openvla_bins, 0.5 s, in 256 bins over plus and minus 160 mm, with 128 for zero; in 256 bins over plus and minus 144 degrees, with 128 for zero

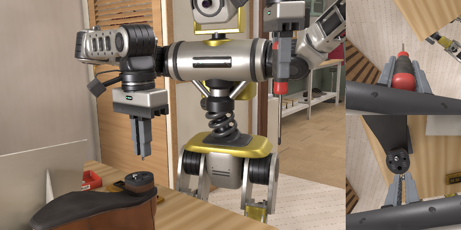R -60 67 674, 4 97 22, -72 -12 68, 8. L 205 -84 650, 4 98 21, 5 -22 98, 29. Base. Camera 470, -4 -98 -21

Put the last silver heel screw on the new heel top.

132 145 127 128 128 128 15 128 128 128 128 128 128 1 128 128 128
